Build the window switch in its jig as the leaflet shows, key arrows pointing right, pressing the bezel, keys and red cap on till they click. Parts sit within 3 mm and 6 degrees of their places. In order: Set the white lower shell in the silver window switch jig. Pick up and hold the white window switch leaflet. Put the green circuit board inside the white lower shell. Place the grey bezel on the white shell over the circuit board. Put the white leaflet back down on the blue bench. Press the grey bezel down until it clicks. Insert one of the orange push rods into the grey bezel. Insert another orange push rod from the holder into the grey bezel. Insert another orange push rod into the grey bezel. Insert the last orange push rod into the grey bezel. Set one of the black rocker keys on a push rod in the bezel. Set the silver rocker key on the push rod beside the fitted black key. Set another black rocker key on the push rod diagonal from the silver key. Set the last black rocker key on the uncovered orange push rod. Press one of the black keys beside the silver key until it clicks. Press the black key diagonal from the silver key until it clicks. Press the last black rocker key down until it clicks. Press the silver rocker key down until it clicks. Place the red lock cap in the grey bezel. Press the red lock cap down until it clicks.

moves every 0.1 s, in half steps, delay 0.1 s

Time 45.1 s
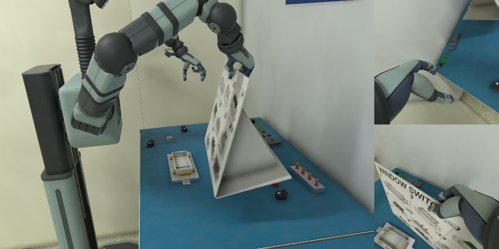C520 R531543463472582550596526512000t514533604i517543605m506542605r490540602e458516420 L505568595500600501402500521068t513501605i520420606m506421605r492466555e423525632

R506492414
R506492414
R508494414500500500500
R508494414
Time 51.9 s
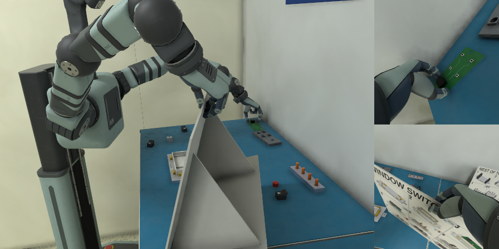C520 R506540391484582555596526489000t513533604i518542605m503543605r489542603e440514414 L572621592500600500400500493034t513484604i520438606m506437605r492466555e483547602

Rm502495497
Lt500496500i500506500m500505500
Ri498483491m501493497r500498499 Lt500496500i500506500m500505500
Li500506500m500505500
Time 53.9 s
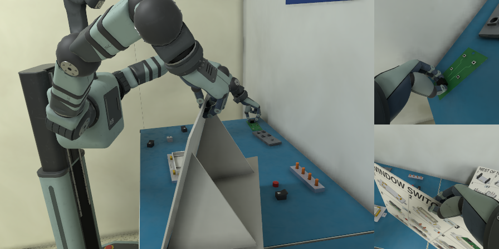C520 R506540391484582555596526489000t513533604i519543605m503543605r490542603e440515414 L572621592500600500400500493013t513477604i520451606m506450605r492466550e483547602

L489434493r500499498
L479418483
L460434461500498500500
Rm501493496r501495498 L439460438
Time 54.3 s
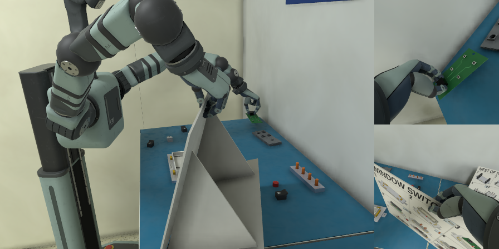C520 R506540391484582555596526489000t513533604i519543605m503543605r490542603e440514414 L570609590500600500400500493013t513477604i520451606m506451605r492465548e480541603

L430482427500498500500r500499499
L425494423
L425500421500498502500
L425502421500498502500e502486486
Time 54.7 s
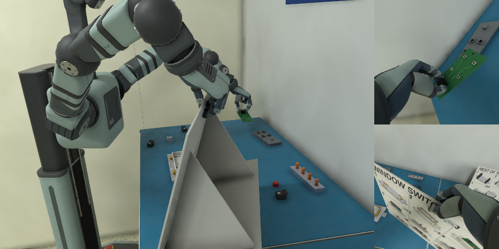C520 R506540391484582555596526489000t513533604i519543605m503542605r490541603e440514414 L554604572501600500400501491013t513477604i520451606m506451605r492464547e475532605

L425500421
L423500422
L425500421500498500500
L425500421
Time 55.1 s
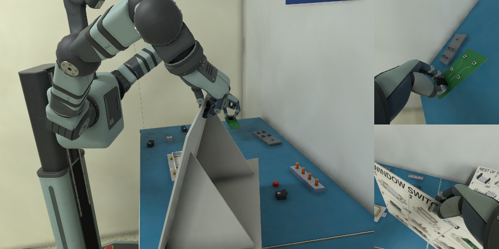C520 R506540391484582555596526489000t513533604i519543605m503542605r490541603e440514414 L540604557500600500400500491013t513477604i520451606m506451605r492464547e475529601

L425500423498498502500
L425500423498498502500
L425500421
Ri497483491 L425500423500498500500e499462403
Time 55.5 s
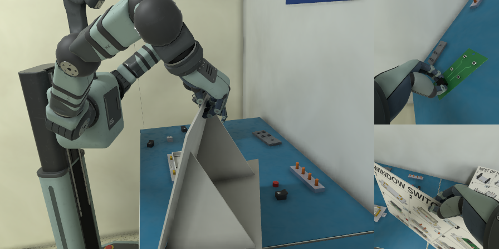C520 R506540391484582555596526489000t513533604i519543605m503542605r490541603e440514414 L524604539500600500401500489013t513477604i520451606m506451605r492464547e478523588

L425500423500496500500e485454391
L425498423e475458390
L423500424500498502500t503485495
Ri498481490 L425500425
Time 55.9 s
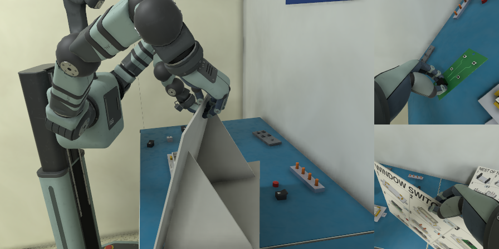C520 R506540391484582556596526489000t513533604i518543605m503542605r490541603e440514414 L509604521501600500401501488013t513477604i520451606m506451605r492464547e475513565

L430500427498498500500e457482403
L434502430498498500500e452484410
L444510445
L458522461
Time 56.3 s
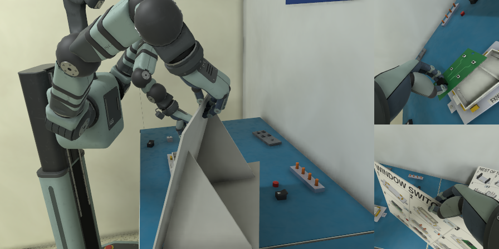C520 R506540391484582555596526489000t513533604i518543605m503542605r490541603e440514414 L493604505500600500401500487013t513477604i520451606m506451605r492464547e466509544

L477528481500498500500
L491526493
L498514500
hold
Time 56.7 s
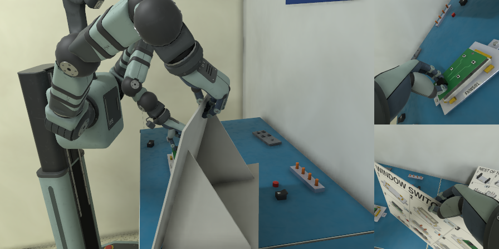C520 R506540391484582555596526489000t513533604i518543605m503542605r490540603e440514415 L488610499500600501401500486013t513477604i520451606m506451605r492464547e465513534

Lt502485496i498510496
hold
hold
hold
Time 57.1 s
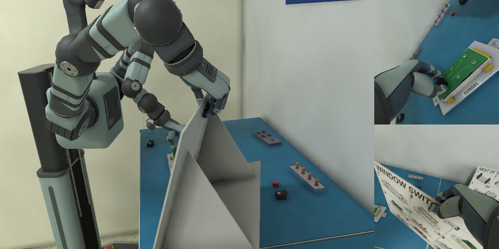C520 R506540391484582555596526489000t513533604i518543605m503542605r490541603e440514414 L488610499500600500401500486013t513477604i520452606m506451605r492464547e465513534

hold
hold
hold
hold
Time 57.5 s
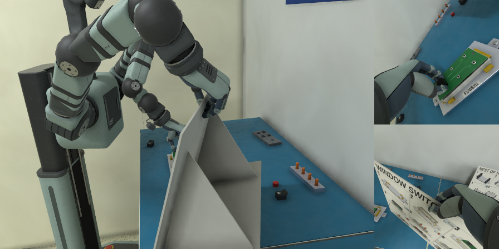C520 R506540391484582555596526489000t513533604i518543605m503542605r490541603e440514414 L488610499500600500401500486013t513477604i520452606m506451605r492464547e465513534

L499502504498500498500
L501504506494500499500
L503506504494498499500
L503508504
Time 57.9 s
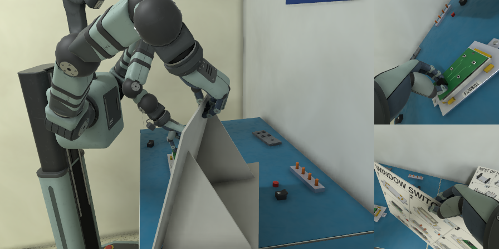C520 R506540391484582556596526489000t513533604i518543605m503542605r490541603e440514414 L488611499501600498401500485013t513477604i520452606m506451605r492464547e466513535

L499510504498500498500
L496510503e511514494
L498510502e514516496
L498510502e511516494
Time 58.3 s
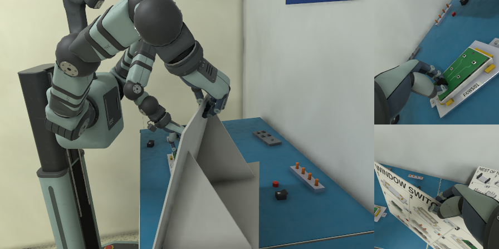C520 R506540391484582555596526489000t513533604i518543605m503542605r490541603e440514414 L489614499502600496401501485013t513477604i520452606m506451605r492464547e468516534

L498510502e511516494
L498510502e514516496
L496510503e514516496
Rt502526486m501494497r501495497 L498506502
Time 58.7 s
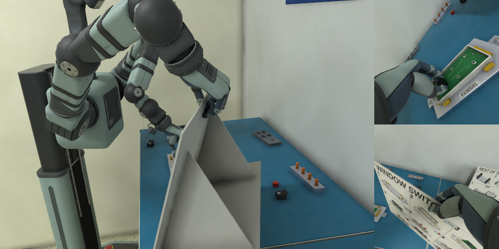C520 R506540391484582555596526489000t513533604i518543605m503542605r490541603e440514414 L489616499502600497401501485013t513477604i520452606m506451605r492464547e470519533

hold
Lm499504498
Rt502527486r500497498
Lt502486496i498508497
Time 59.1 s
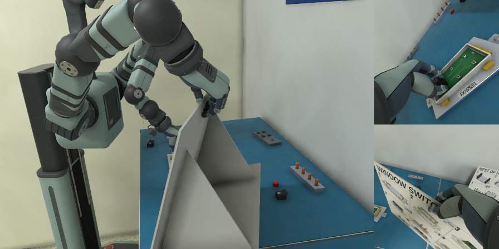C520 R506540391484582555596526489000t513532604i518543605m504542605r490540602e440514414 L489617499502600497401501485013t513477604i520452605m505451605r492464547e470519533

Lt501494499i499503499m500502499
Lt500501500i500499500m501500500
Lm501499500
Li500499500
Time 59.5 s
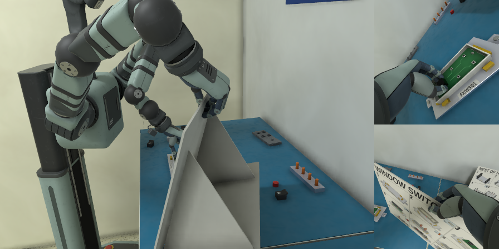C520 R506540391484582556596526489000t513532604i518543605m504542605r489540602e440514414 L489617499502600497401501485015t513479605i520451606m506451605r492464547e470519533

Lt500501500i500499500m500498500
Lt500502500i500498500m500496500
Lt500504500i500494500m500491501r500501502
Lt500503500i500492500m499489501r500501504
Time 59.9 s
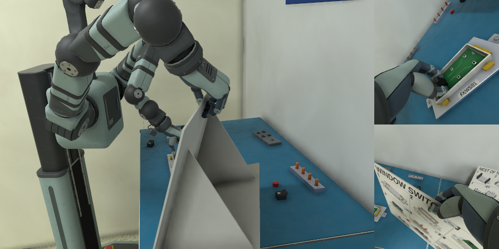C520 R506540391484582555596526489000t513532604i518543605m504542605r489540602e440514414 L489617499502600497401501485018t513480605i520450606m506450604r492464547e470519533

Lt500502500i500494500m499489501r500501504
Lm499489502r500501505
Lm500489502r500501504
Lr500501504
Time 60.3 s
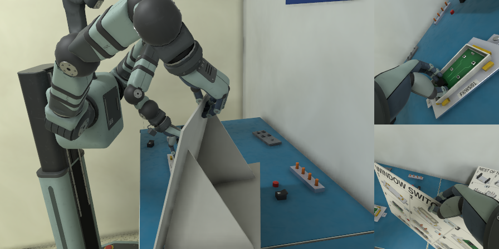C520 R506540391484582556596526489000t513532604i518543605m504542605r489540602e440514414 L488616499502600497401501485023t513480604i520443605m505445603r492466552e470519533

L501488504i499499500m500490503
L503472504t499505500i499497500m500488503
L516468512t499509500i500494500m500487502
L535472522500498500500t500509500i500492500m500493500
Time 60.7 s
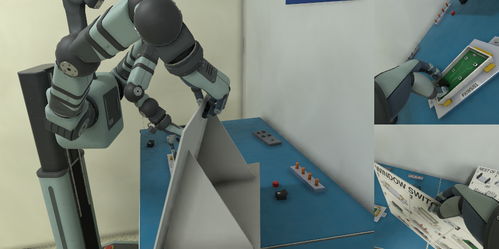C520 R506540391484582556596526489000t513532604i518543605m504542605r489540602e440514414 L489614499502600497401501485030t513482604i520442606m505436606r492466555e470517535

L559484532t500510500i500490500m500496499
L582494541500496500500t500510500i500489500m500496499
L593500546500496500500t500511500i500489500m500493499
L593500546502496500500t500511500i500489500m500491500e534520556
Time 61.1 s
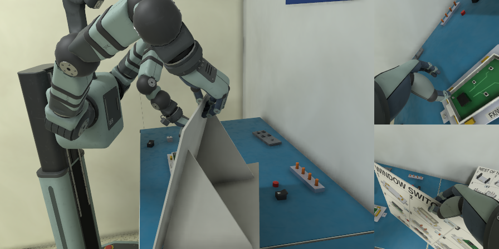C520 R506540391485582555596526489000t513532604i518543605m504542605r489540602e440514414 L502610505501600497401501483051t512493604i520431606m505429606r492466555e474516546

L593500548502496500500t500511500i500489500m500490500
L593500548500496500500t500506500
L591500546500496500500
L593500548500496500500t500499500
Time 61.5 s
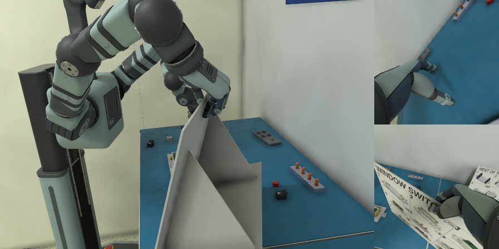C520 R506540391484582555596526489000t513532604i518543605m504542605r489540602e440514414 L523611515501600498402500480077t512507604i520417606m505418605r492466555e480520557

L593500548500496500500
L593500546502496500500
L593502546502496500500
L593500546500496498500
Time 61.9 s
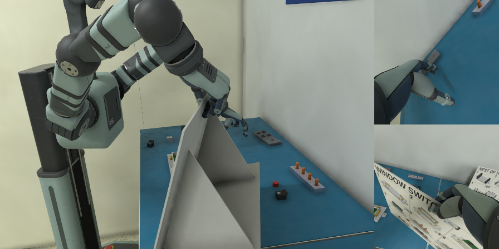C520 R506540391484582555596526489000t513532604i518543605m504542605r489540602e440514414 L546611527500600499403500476076t512505604i520416606m505417605r492466555e485526563

L591500544500496498500
L585500543500496500500
L572500537
L559498530500498498500
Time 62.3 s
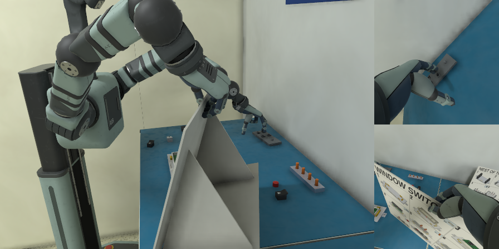C520 R506540391484582555596526489000t513532604i518543605m504542605r489540602e440514414 L566612537499600500404499473077t512505604i520416606m505417605r492466555e489534562

L543498522
L528500516500498498500
L513500510
L503498506
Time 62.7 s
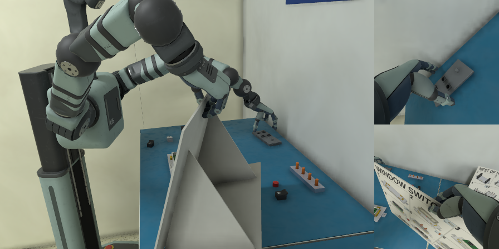C520 R506540391484582555596526489000t513532604i518543605m504542605r489540602e440514414 L575612541500600500404500472077t512505604i520416606m505417605r492466555e491539559

hold
hold
hold
L501510504
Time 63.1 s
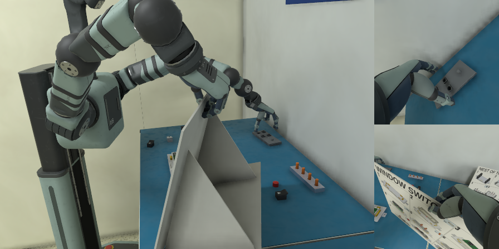C520 R506540391484582556596526489000t513532604i518543605m504542605r489540602e440514414 L575612541500600500404500472077t512505604i520416606m505417605r492466555e491539559

L503524504500498500500
L501532504
Rt501527486i498481489 L499534504500500500500
L499528504
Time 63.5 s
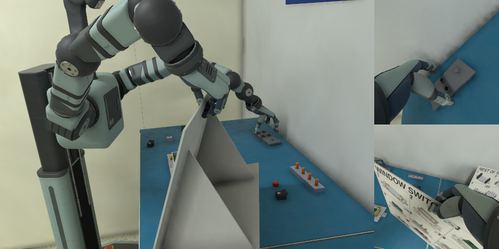C520 R506540391484582556596526489000t513532604i518543605m504542605r489540602e440514414 L576617541500600500404500471077t512505604i520416606m505417605r492466555e492543559

L496520503
L496510503
hold
hold
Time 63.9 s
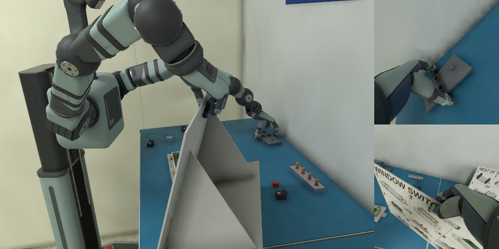C520 R506540391484582555596526489000t513532604i518542605m504542605r489541602e440514414 L576621541500600500404500472077t512505604i520416606m505417605r492466555e492545558

Lt500498500i500501500m500502500
Lt500495500i500504500m500505500
hold
Lt500495500i500503500m500505500
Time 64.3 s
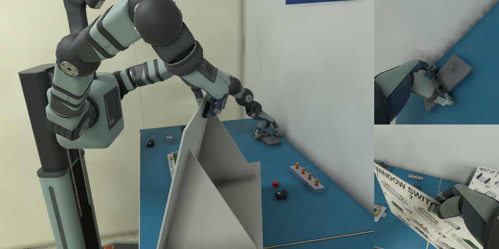C520 R506540391484582555596526489000t513532604i518542605m504542605r489541602e440514414 L576621541500600500404500472073t512503605i520418606m505419605r492466555e492545558

Lt500495500i500503500m500505500
Lt500495500i500503500m500505500
Lt500495500i500503500m500505500
Lt500496500i500503500m500505500
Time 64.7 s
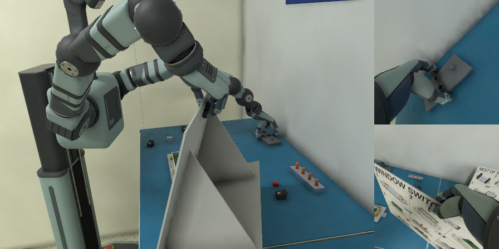C520 R506540391484582556596526489000t513532604i518542605m504542605r489541602e440514414 L576621541500600500404500472061t512497605i520422606m505425605r492466555e492545558

Lt500496500i500503500m500505500
Lt500496500i500503500m501500500
Lt500501500i500503500
Li500503500
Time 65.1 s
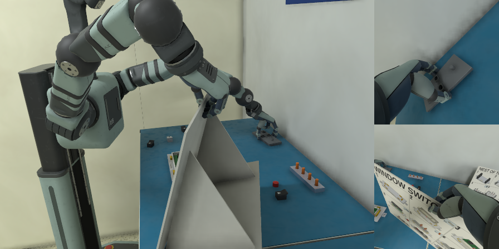C520 R506540391484582555596526489000t513532604i518542605m504542605r489541602e440514414 L576621541500600500404500472055t513494605i520426606m505428605r492466555e492545558

Li500503500
Li500503500
Li500503500
Lt500498500i500499500m499501500
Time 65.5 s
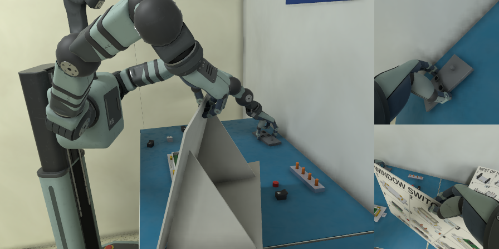C520 R506540391484582555596526489000t513532604i518542605m504542605r489541602e440514414 L576621541500600500404500472055t512496605i520429606m506427605r492466555e492545558

Lt501491500i500502500m499504500r500500499
Lt501486500i500505500m500506499r500500497
Lt501485499i500507499m500507498
Lt500486499i499508499m500508499
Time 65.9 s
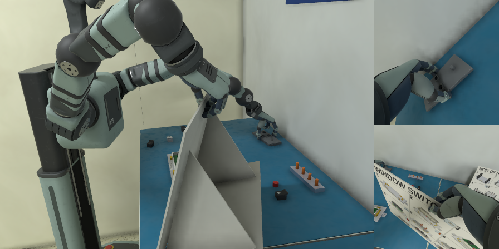C520 R506540391484582555596526489000t513532604i518542605m504542605r489541602e440514414 L576621541500600500404500472052t513493605i520429606m505428605r492466553e492545558

Lt500486499r500500498
Lr500500498
Lr500500498
L496496503
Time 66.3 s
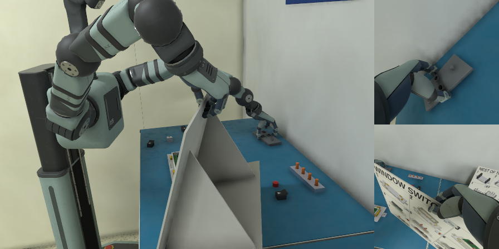C520 R506540391484582555596526489000t513532604i518542605m504542605r489541602e440514414 L576621541500600500404500472051t512493605i519429605m505429605r492466551e492545558

L496480503r500500498
L496460501
L488434498
L479420493500504500500i500507500r500499499
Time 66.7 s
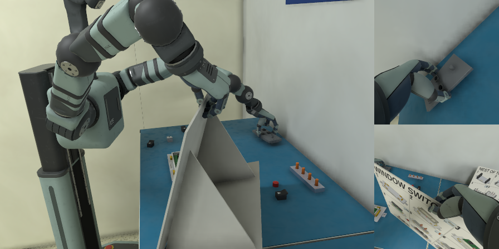C520 R506540391484582555596526489000t513532604i518542605m504542605r489541602e440514414 L576615541500600500404500472051t512493605i519429605m505429605r492466549e491540559

L475438491500516500500
L475468491500530500500e490472534
L474486489500536500500e491480542
L472492488500538500500r500499499
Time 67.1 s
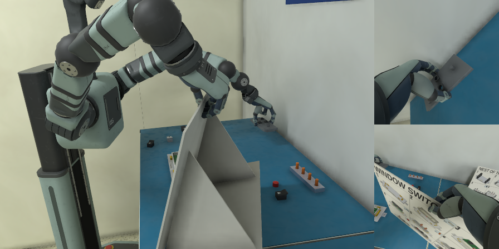C520 R506540391484582556596526489000t513532604i518542605m504542605r489541602e440514414 L571604538500600500401500487051t512493605i520429605m505429605r492465548e487531566

L468494484500538500500
L463494483500538500500
L461496483498538502500
L463498483498538502500
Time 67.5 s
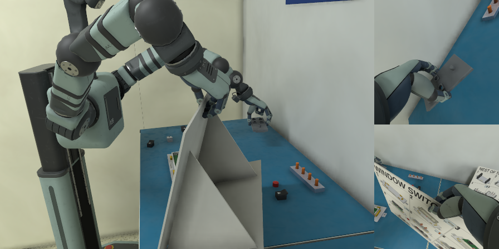C520 R506540391484582556596526489000t513532604i518542605m504542605r489541602e440514414 L564603534500600501401500516051t512493605i520429605m505429605r492464547e485527574

L463500483498538500500
L463500483500538500500
L463498483500536500500
L463498483498538500500
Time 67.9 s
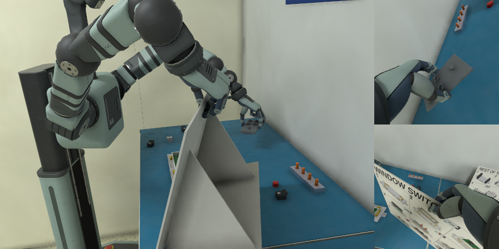C520 R506540391484582555596526489000t513532604i518542605m504542605r489541602e440514414 L557604530500600501408500540051t512493605i520429605m505429605r492464547e483525578

L463500483498538500500
L463498483500536500500
L463498483500538500500
L463498481500538500500
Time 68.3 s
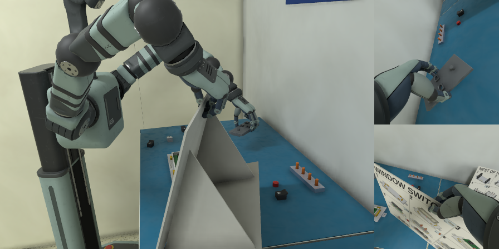C520 R506540391484582555596526489000t513532604i518542605m504542605r489541602e440514414 L550604526500600501423500564051t512493605i520429605m505429605r492464547e481524582

L463498483498536500500
L463498483498538500500
L463500483500538500500e504510503
L463500483500538500500
